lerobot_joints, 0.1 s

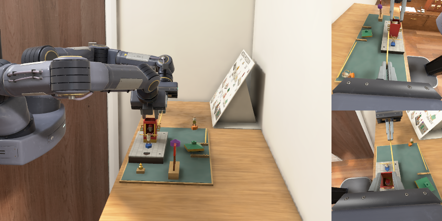R joints 31 68 64 97 131 -44 -46, 489 27 123, 0 70 -71, 100 0 0, 31. L joints 61 76 77 80 137 -74 -81, 517 229 90, 0 -77 -64, -100 0 0, 4. Torso joints 522. Base. Camera 627 -1510 550, -5 96 -26, 100 6 1
{"right_j1.pos": 30.9, "right_j2.pos": 68.4, "right_j3.pos": 64.0, "right_j4.pos": 96.6, "right_j5.pos": 130.5, "right_j6.pos": -44.2, "right_j7.pos": -46.3, "right_grip.pos": 28, "left_j1.pos": 60.8, "left_j2.pos": 75.8, "left_j3.pos": 77.4, "left_j4.pos": 79.9, "left_j5.pos": 136.8, "left_j6.pos": -73.7, "left_j7.pos": -81.1, "left_grip.pos": 4, "t1.pos": 522.3, "forward.pos": 0.0, "left.pos": 0.0, "turn_left.pos": 0.0}

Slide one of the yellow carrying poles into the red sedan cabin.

{"right_j1.pos": 30.9, "right_j2.pos": 68.4, "right_j3.pos": 64.0, "right_j4.pos": 96.6, "right_j5.pos": 130.4, "right_j6.pos": -44.2, "right_j7.pos": -46.3, "right_grip.pos": 28, "left_j1.pos": 60.7, "left_j2.pos": 75.8, "left_j3.pos": 77.3, "left_j4.pos": 80.8, "left_j5.pos": 136.6, "left_j6.pos": -72.7, "left_j7.pos": -80.2, "left_grip.pos": 4, "t1.pos": 522.3, "forward.pos": 0.0, "left.pos": -0.1, "turn_left.pos": 0.0}
